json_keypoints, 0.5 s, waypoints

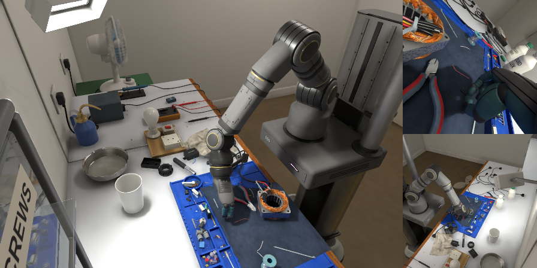R 432 160 761, 0 0 -100, 28 96 0, 0, tips 15 37 91, 16 51 92, 5 37 60. Camera 671 593 1408, -28 -75 -59, -94 35 0
{"arm": {"points": [432.2, 159.5, 881.1, 429.6, 150.0, 761.0, 435.2, 169.2, 761.1], "thumb": [15.0, 37.5, 90.6], "index": [15.6, 50.6, 91.7], "middle": [5.4, 36.6, 59.8]}}

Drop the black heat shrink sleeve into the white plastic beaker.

{"arm": {"points": [432.4, 159.5, 908.8, 429.7, 149.7, 788.8, 435.5, 169.1, 788.9], "thumb": [15.7, 40.8, 88.7], "index": [16.1, 46.7, 90.4], "middle": [5.4, 36.6, 54.3]}}
